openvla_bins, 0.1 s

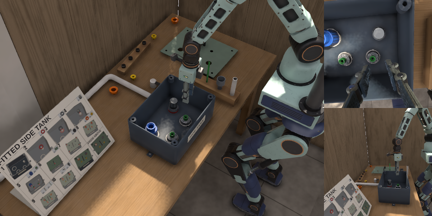R 109 -56 1535, 0 63 77, 41 -71 58, 37. Base. Camera 1324, -1 -63 -78

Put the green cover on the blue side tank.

131 110 130 128 121 119 69 128 128 128
